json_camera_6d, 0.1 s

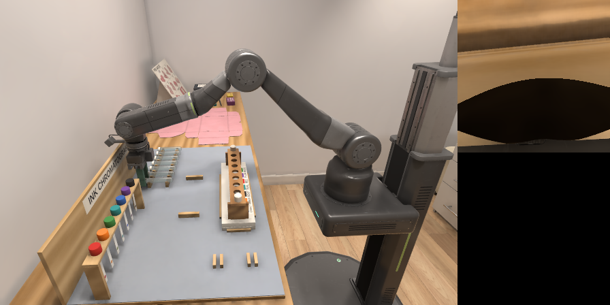R -288 93 938, 3 89 46, -3 -46 89, 29. Base. Camera 539, -3 -89 -46
{"arm": {"position": [-0.288, 0.093, 0.938], "rotation": [-0.999, 0.037, -0.012, -0.028, -0.459, 0.888], "gripper": 0.029}, "base": [0.000, 0.000, 0.000]}

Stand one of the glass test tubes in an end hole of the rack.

{"arm": {"position": [-0.288, 0.093, 0.938], "rotation": [-0.999, 0.036, -0.013, -0.028, -0.459, 0.888], "gripper": 0.000}, "base": [0.000, 0.000, 0.000]}
